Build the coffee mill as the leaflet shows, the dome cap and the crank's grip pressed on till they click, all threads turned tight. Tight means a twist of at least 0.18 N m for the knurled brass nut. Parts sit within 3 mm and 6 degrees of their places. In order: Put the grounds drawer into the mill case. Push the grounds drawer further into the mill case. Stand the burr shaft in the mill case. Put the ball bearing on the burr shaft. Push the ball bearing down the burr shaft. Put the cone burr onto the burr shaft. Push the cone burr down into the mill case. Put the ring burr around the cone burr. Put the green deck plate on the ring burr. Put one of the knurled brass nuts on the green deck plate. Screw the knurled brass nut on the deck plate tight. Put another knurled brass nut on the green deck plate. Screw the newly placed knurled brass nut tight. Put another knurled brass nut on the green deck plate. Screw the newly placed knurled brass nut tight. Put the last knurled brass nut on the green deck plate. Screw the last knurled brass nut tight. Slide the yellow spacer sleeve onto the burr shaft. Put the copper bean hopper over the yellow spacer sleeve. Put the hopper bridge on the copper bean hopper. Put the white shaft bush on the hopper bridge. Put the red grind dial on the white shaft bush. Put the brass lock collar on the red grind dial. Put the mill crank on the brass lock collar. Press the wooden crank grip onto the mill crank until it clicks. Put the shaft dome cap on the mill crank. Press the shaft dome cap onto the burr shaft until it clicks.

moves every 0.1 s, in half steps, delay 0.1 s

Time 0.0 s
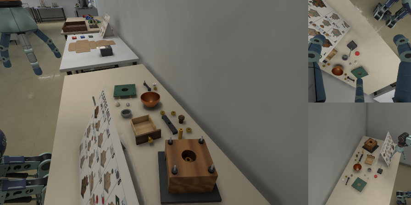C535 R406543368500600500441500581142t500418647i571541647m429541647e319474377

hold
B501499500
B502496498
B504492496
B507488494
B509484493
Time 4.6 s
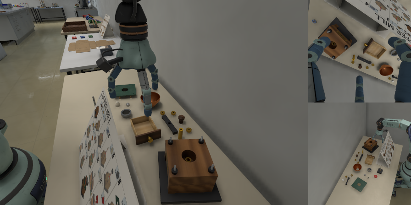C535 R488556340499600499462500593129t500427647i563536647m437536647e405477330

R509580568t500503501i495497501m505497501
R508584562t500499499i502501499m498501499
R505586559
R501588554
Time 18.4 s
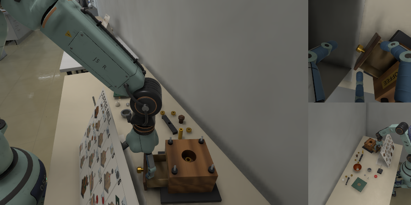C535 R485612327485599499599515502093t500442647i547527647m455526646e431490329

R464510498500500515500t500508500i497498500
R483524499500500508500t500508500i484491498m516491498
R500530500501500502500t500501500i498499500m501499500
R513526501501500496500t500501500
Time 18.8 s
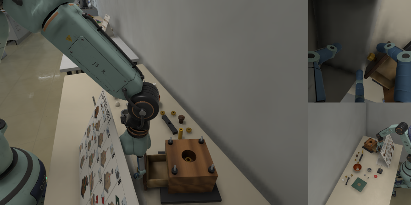C535 R478614327477597499597523502080t500450647i541524646m460523646e431491329

R525518501500500485500m493504501
R534510503500500479500
R542508502500500473500
R548512501499500469500m498503500
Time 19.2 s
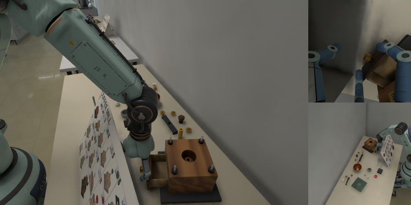C535 R484618327488599499599512503080t500451647i542523647m458523647e433492329

R548510501500500471500i501503500
R542506502501500475500m499503500
R532504501501500481500i501502500m500502500
R523504500501500487500m500501500
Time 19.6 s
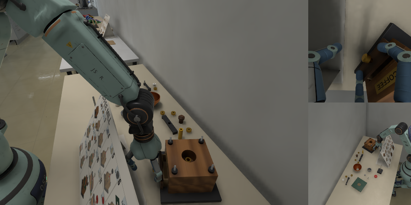C535 R494620327508600500600492502083t500451647i543525647m457525647e432492329

R519504501501500489500
R517502501500500492500i500500499
Ri500500499
Ri500502500m500501500
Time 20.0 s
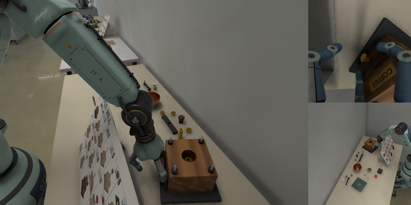C535 R498620327515599500599485503081t500451647i542522646m457523646e432492329

Ri501504501m500502500
R504500499m501503500
R504498499t500506500i494500501m506499500
R500490500500500500500t500512500i489496500m511496500
R495476504t500512500i488496500m511496500
R486464508t500512500i489495500m511495500
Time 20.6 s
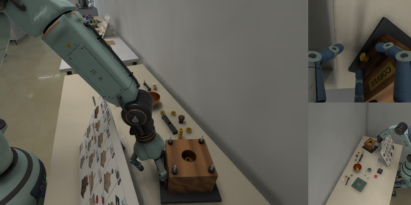C535 R498619327515599500599485503071t500457647i538521647m462521647e432491329

R480452516501498502500t500512500i489494500m510494500
R476434532501496502500t500512500i489494500m510494500
R474422547499496502500t500501500i498499500m502499500
R472418562499496504500t500505498i494496497m506497498
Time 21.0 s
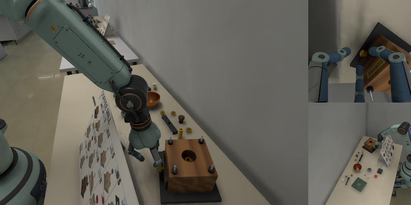C535 R494609331515599500599485504041t500472647i525514647m474515647e423486330

R474422568499496504500t500504500i497498500m504498500
R473424572499494504500
R472428575499494504500t500499501i501501501m499500501
R471432579499494504500t500504499i494497498m506496498
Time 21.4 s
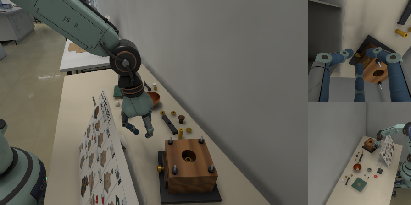C535 R488591346513599499599487508032t500477646i521512647m479512646e410479332

R471436581500494506500t500501500i499500500m501499500
R469440582502494506500
R464444583502492506500m499501501
R457450583499492504500t500499500
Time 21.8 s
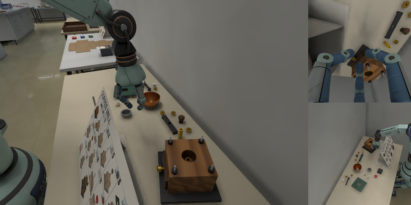C535 R482577363510600499599491512028t500478646i519511646m481511646e403477334

R454454584499494504500
R447460582502494506500
R435468579502494506500
R424482570500494506500
